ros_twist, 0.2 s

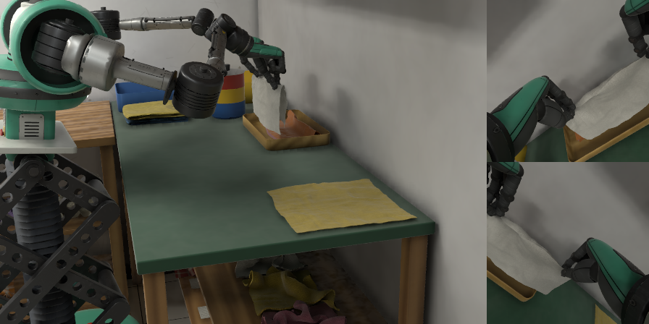R 624 -43 191, 29 -2 -96, 96 1 29, 0, tips 14 41 126, 18 52 126, 6 45 63, -10 43 56, -22 42 51. L 657 135 192, 30 -10 -95, -91 26 -32, 0, tips 14 -37 123, 21 -45 124, 4 -49 125, -13 -47 122, -28 -49 109. Base. Camera -106 -1600 533, 35 88 -31, 92 -38 -4

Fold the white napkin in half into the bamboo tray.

right_twist: {linear: {x: 0.076, y: 0.096, z: 0.000}, angular: {x: 0.00, y: -0.03, z: -0.02}}
right_gripper: {position: 0.001}
right_thumb: {thumb_x: 0.000, thumb_y: 0.000, thumb_z: 0.000}
right_index: {index_x: 0.000, index_y: 0.000, index_z: 0.000}
right_middle: {middle_x: 0.000, middle_y: 0.000, middle_z: 0.000}
right_ring: {ring_x: 0.000, ring_y: 0.000, ring_z: 0.000}
right_little: {little_x: 0.000, little_y: 0.000, little_z: 0.000}
left_twist: {linear: {x: 0.080, y: 0.094, z: 0.002}, angular: {x: 0.02, y: -0.02, z: -0.04}}
left_gripper: {position: 0.000}
left_thumb: {thumb_x: 0.000, thumb_y: 0.000, thumb_z: 0.000}
left_index: {index_x: 0.000, index_y: 0.000, index_z: 0.000}
left_middle: {middle_x: 0.000, middle_y: 0.000, middle_z: 0.000}
left_ring: {ring_x: 0.000, ring_y: 0.000, ring_z: 0.000}
left_little: {little_x: 0.000, little_y: 0.000, little_z: 0.000}
cmd_vel: {linear: {x: 0.000, y: 0.000}, angular: {z: 0.00}}
